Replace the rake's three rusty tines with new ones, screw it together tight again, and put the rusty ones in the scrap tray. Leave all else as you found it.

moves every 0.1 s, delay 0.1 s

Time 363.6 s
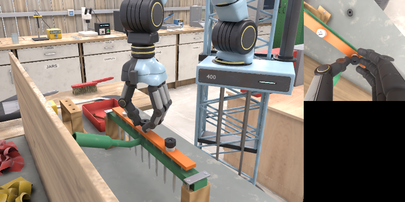C521 R494582423500600500589500454022t500477675i530516676m500523678r470516676e537430492

R502499499500548500500
R502499499500548500500
R502500499500548500500
R502500499500548500500
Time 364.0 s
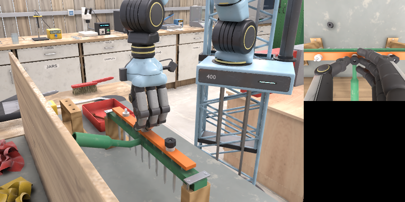C521 R494582423500600500539500408022t500477675i530515676m500523678r470516676e542429489

R502499498500548500500
R502500498500548500500
R502500498500548500500
R501500498500548500500
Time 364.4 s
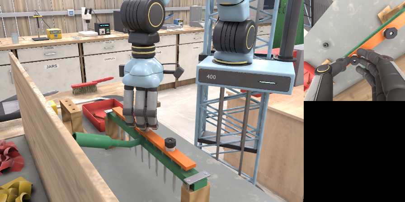C521 R494582423500600500471500404022t500477675i530515676m500522678r470516676e547429485

R501500498500549500500
R501500498500549500500e516501488
R501500497499548500500
R501499497500548500500
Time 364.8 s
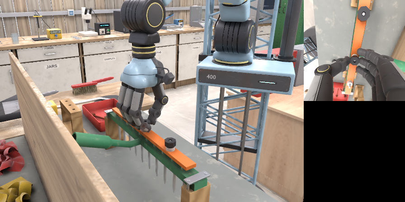C521 R495582423500600500416500446022t500477675i530515676m500523678r470516676e552430480

R500499498500548500500
R500500497500548500500i500499500m500491497r500499500
R500500498500548501500
R500500498500549500500
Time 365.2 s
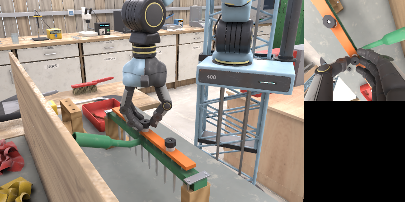C521 R495582423500600500401500513022t500478675i530515676m500523678r470516676e557430476

R499500498500550500500
R499500498500551500500
R499500499500551500500
R499500499500550500500
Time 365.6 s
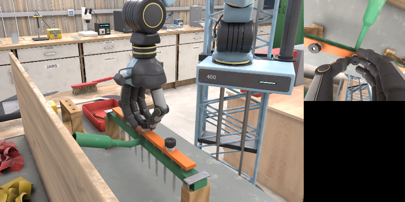C521 R495582423500600500434500575022t500479675i530515676m500524678r470515676e563432470

R499500499500550500500
R500500500500550500500
R500500500500550500500
R500500500500550500500
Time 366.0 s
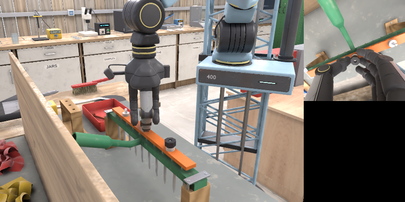C521 R495582423500600500501500600022t500479675i530515676m500524678r470515676e569435464

R500500500500550500500
R501500500500544500500e519511482
R501500501500526500500
hold
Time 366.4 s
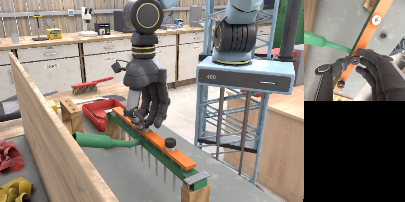C521 R494582423500600500563500578022t500479675i530515676m500524678r470515676e577439457

hold
hold
R502500500500498500500t500506498m500493498
R501500500500497500500t500501500m500498500
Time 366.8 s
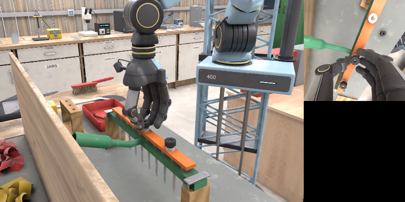C521 R494582423500600500565500576022t500478675i530515676m500524678r470515676e578440456

R501500500500496500500t500499500m500501500
R501500500500494500500i500501500r500501500
R501500500500485500500t500499500i500502500m500501500r500502500
R501500501500475500500m500501500
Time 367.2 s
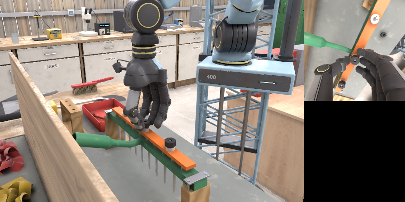C521 R494582423500600500559500581025t500477676i530515676m500525679r470516676e578439457

R500500501500463500500t500497499i500504500m500504499r500504500
R500499501500454500500t500492499i500511501m500507499r500510501
R500499500500450500500t500491500i500511502m500505500r500510502
R500499500500450500500t500494500i500509501m500502500r500508501
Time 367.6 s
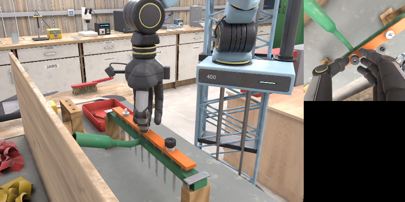C521 R495582423500600500506500600035t500472675i530522677m500530678r470523676e572436462

R499500500500450500500t500498500i500505501m500499500r500505501
R500500500500450500500
R500500500500450500500
R500499500500450500500
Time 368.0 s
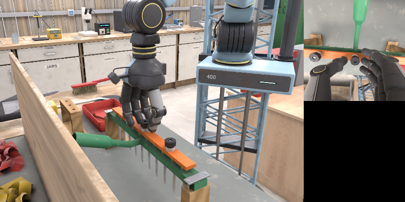C521 R495582423500600501438500578039t500468675i530529678m500530678r470529678e565433468

R500499500499450500500
R500500501499451500500
R500500501500452500500
R500500500500452500500
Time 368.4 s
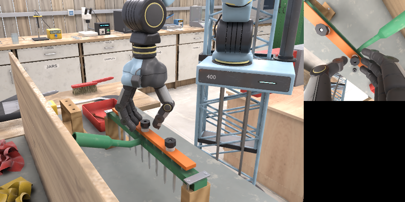C521 R495582423500600500402500517039t500468675i530529678m500530678r470529678e559431474

R500500500500452500500
R499500500500452500500
R499500500500452500500
R500500500500453500500
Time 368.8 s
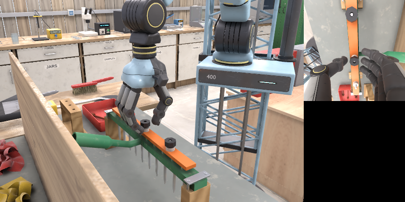C521 R495582423500600500414500449039t500468675i530529678m500530678r470529678e554430479

R500499501500453500500
R500499500500452500500
R500500500500452500500
R500500500500452500500
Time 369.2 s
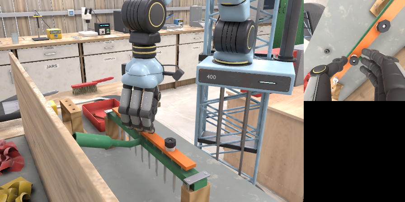C521 R495582423500600500467500406039t500468675i530529678m500530678r470529678e549429483

R500500500500452500500
R500500500500452500500
R500501500500452500500
R500500501500452500500
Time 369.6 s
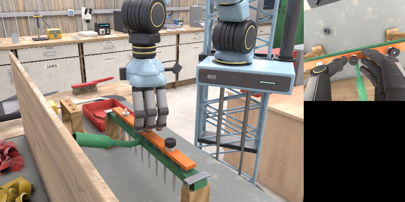C521 R495582423500600500535500406039t500468675i530529678m500530678r470529678e544429487

R500500501500452500500
R500500500500452500500
R499500500500452500500
R499500500500452500500
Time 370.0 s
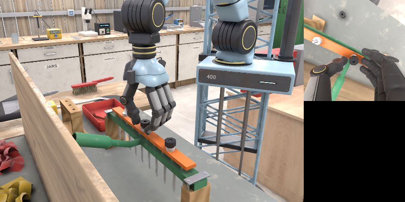C521 R495582423500600500588500452039t500468675i530529678m500530678r470529678e539430491

R500500500500453500500
R500500500500452500500
R500500500500451500500
R500500500500450500500
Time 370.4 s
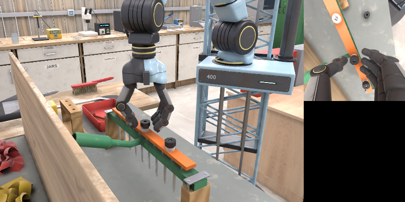C521 R495582423500600500598500520039t500468675i530529678m500530678r470529678e533431495

R500500500500450500500
R500500500500455500500
R500500500500472500500
hold
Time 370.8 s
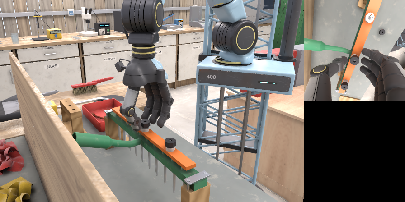C521 R495582423500600500564500577039t500468675i530529678m500530678r470529678e527432500

hold
hold
R500500501500502500500t500501500i500499500m500498500r500499500
R500500500500503500500t500504500i500495500m500495500r500495500
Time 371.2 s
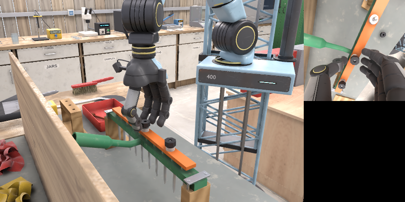C521 R495582423500600500562500579038t500468675i530529678m500530678r470529678e526433500

R500500500500504500500t500508500i500492500m500492500r500492500
R500500500500504500500t500510500i500489500m500490500r500489500
R500500500500504500500t500510500i500496500m500495500r500496500
R500499500500505500500t500504500i500495500m500501500r500496500
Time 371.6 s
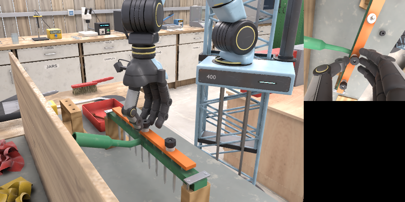C521 R495582423500600500566500575024t500476675i530520678m500523679r470520678e526433500

R500500500500513500500t500501500i500500499m500497499r500500499
R501500500500524500500t500504498i500498499m500494498r500498499
R501500500500537500500t500509496i500496498m500491497r500496498
R500500500500546500500t500510496i500496499r500496499
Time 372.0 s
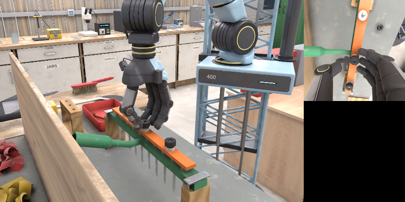C521 R495582423500600500583500556023t500476676i530518677m500523678r470518677e528432499

R500500500500549500500t500510496i500496499m500491498r500496499
R501499500500550500500
R501499500500550500500
R501500500500549500500
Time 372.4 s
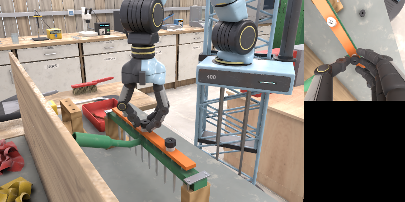C521 R494582423501600500599499488022t500477675i530514676m500523678r470514676e534431494

R501500500500548500500
R502500500500547500500
R502500499500548500500
R502499499500548500500
